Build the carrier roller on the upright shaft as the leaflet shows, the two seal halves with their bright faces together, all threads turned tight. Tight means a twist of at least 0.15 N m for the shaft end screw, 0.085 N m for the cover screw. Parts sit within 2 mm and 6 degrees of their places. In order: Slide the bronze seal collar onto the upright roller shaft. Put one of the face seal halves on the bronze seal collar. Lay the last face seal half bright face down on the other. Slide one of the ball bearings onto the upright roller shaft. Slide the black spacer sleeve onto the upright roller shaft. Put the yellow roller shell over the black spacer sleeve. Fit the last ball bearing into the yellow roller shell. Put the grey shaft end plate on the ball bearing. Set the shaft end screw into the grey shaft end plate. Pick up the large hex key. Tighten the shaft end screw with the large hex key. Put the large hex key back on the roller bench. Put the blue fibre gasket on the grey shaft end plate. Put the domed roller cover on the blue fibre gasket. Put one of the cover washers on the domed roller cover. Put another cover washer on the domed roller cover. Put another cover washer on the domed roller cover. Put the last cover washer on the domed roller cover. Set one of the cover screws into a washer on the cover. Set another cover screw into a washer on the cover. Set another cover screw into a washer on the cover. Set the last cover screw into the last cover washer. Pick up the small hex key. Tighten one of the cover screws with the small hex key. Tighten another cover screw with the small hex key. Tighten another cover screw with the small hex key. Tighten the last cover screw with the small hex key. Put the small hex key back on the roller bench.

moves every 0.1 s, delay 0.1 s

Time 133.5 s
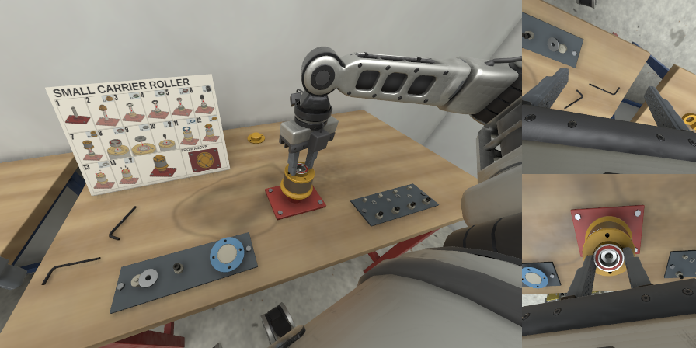C543 R528570334500600500589500545041e598518319 L415557261500600500411500454110e381511198

hold
hold
R500500500
hold
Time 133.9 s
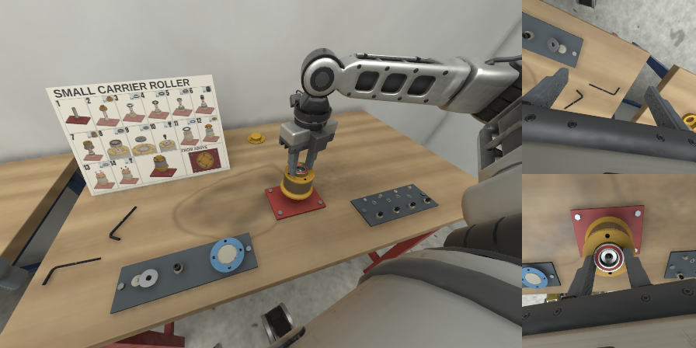C543 R528570334500600500589500545041e598518318 L415557261500600500411500454110e381511198

hold
hold
R500500500500500500510
R500500500500500500509
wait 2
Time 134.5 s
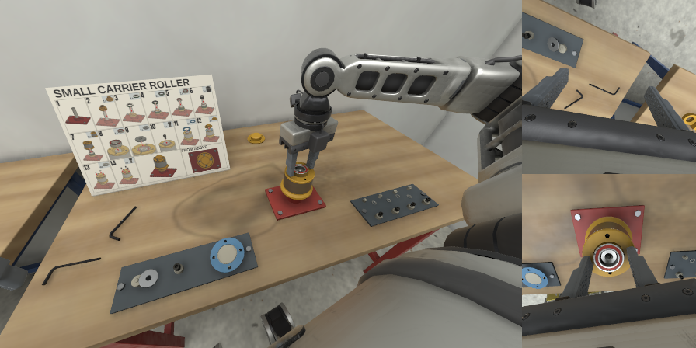C543 R528570334500600500589500545050e598518318 L415557261500600500411500454110e381511198

R500499500
R500496500
R499494499
R499495500
R500497500
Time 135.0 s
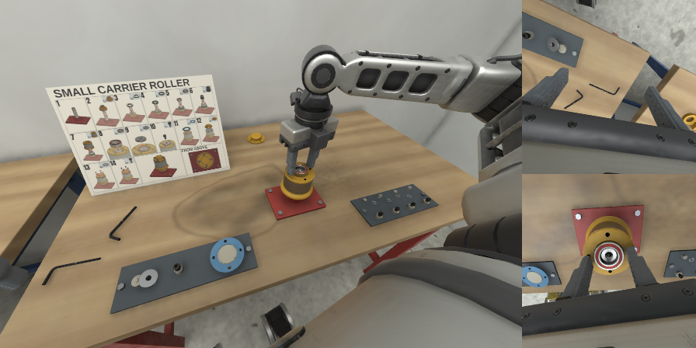C543 R528568333500600500589500545050e598518319 L415557261500600500411500454110e381511198

hold
hold
R500500500500500500477
hold
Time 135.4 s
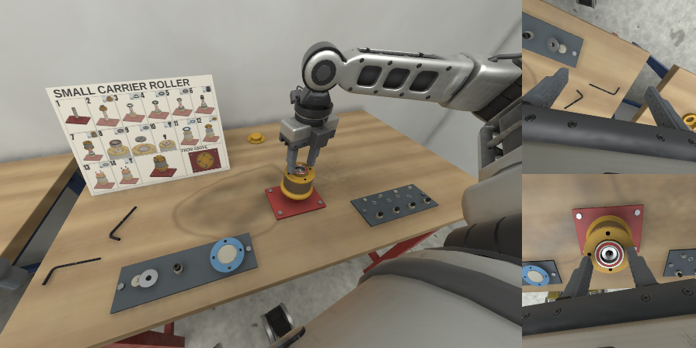C543 R528568333500600500589500545050e598518318 L415557261500600500411500454110e381511198

hold
hold
R500501500
R500504500
R500508500
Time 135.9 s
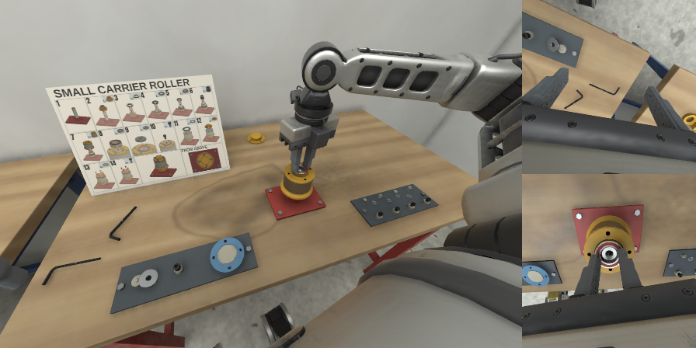C543 R528568334500600500589500545027e598518318 L415557261500600500411500454110e381511198

R500509500
R500511500
R500509500
hold
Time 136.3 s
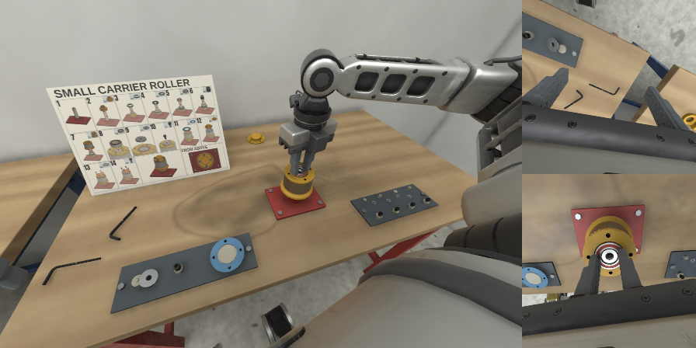C544 R528571333500600500589500545027e598519319 L415557261500600500411500454110e381511198

hold
R500496500
R498490499500499500500
R487489492501494500500
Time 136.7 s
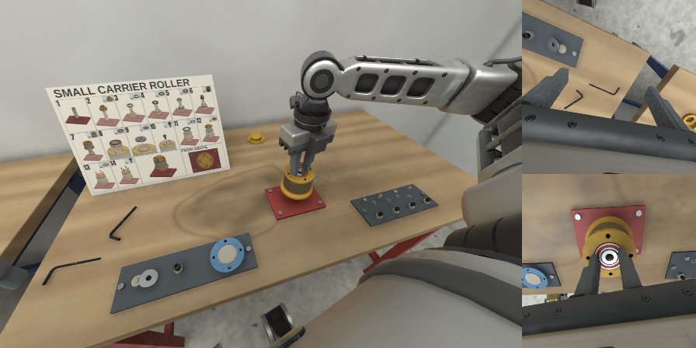C544 R527570333500600500589500545027e598518319 L415557261500600500411500454110e381511198

R474495483500487500504
R461503476500481500500
R454509471500478500500e455493524
R451512469500477500500e449492523
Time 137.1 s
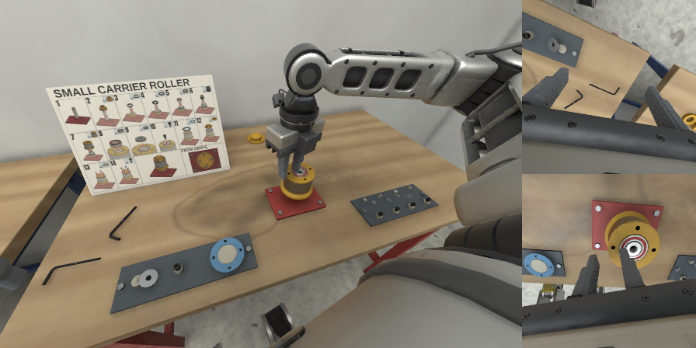C543 R515569325500600501577500563031e584516327 L415557261500600500411500454110e381511198

R451514469500477500505
R452515469499476500500
R452514470499476501503
R451515469500477501500
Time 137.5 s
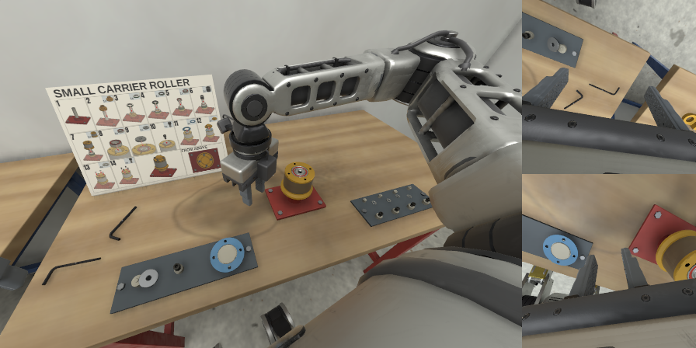C543 R494575312501600500551500586039e559516334 L415557261500600500411500454110e381511198

R451515469500477501503e440505501
R452515469500477500500e439505495
R452515470500477500503e441507490
R451515470500477501500
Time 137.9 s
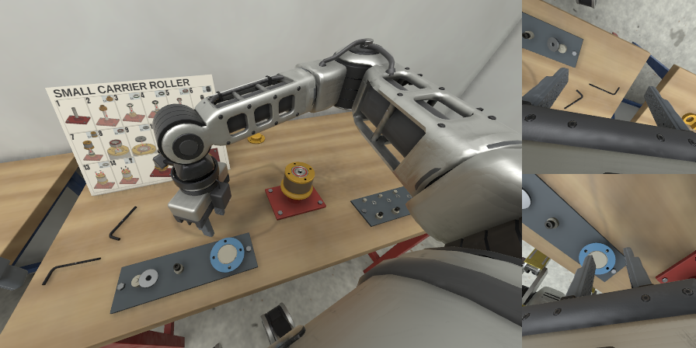C543 R473581298501600500518499598045e532518332 L415557261500600500411500454110e381511198

R452515470500477501500
R454515471500477501500
R457514474500479500503
R467510480500484500500
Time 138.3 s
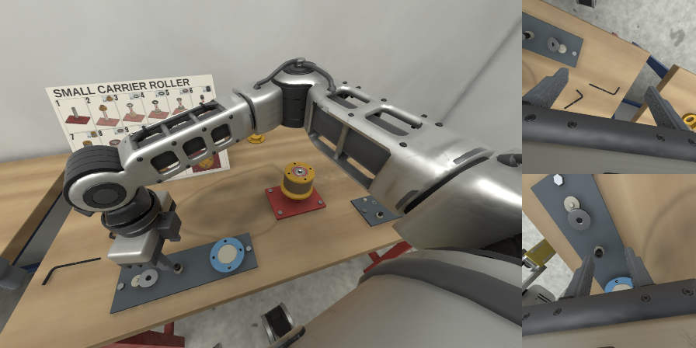C543 R453588285500600500484500599048e511524322 L415557261500600500411500454110e381511198

R478507486500489501500
R489503494500495501500
R496501499
hold
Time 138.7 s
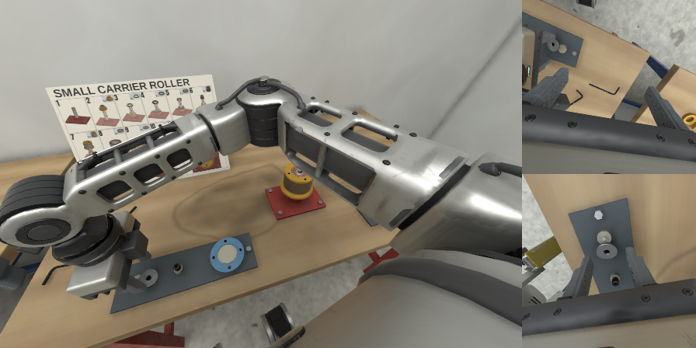C543 R445590280500600500471500596048e505526318 L415557261500600500411500454110e381511198

hold
hold
hold
R501498500497496510500e517499513
R502497499493493520500
